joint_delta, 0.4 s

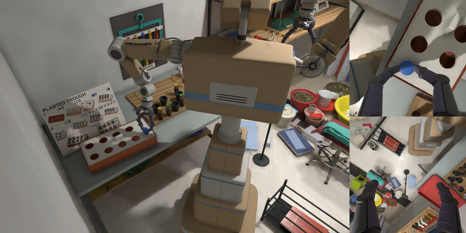R joints 153 33 -113 115 -83 52 74, 292 -251 527, 0 0 -100, 0 100 0, 126, tips 0 -74 146, 0 74 147. L joints 47 96 -126 126 -34 -32 4, -54 475 106, -30 6 -95, 18 98 0, 25, tips 0 19 145, 0 -22 146. Torso joints 660. Base. Camera -996 -69 1127, 70 27 -66, 31 -95 -5

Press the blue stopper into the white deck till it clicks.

L500495499497502501502485t500467480i500549468 B500500500
